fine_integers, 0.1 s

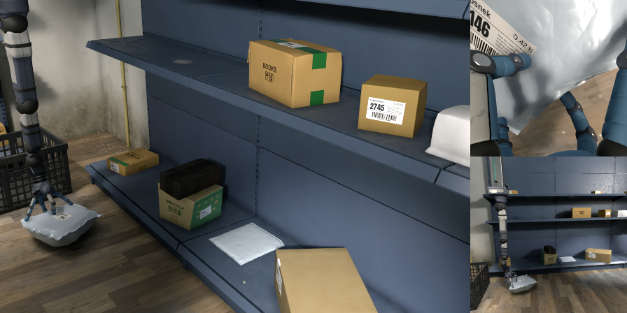R 14 -69 97, 6 -34 -94, -19 92 -35, 56, tips 0 -38 144, 108 0 135, -1 33 143, -108 0 135. Base. Camera -460 -2230 1217, 53 76 -38, 82 -57 1
1445,-6943,9662,-3102,30495,-5449,5553,0,-3847,14445,10825,-34,13474,-116,3307,14276,-10750,-47,13491,0,0,0

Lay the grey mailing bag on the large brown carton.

1501,-7170,9654,-3103,30469,-5432,0,0,-447,13045,10202,48,13908,-8,-432,12372,-10050,-47,13991,0,1,0
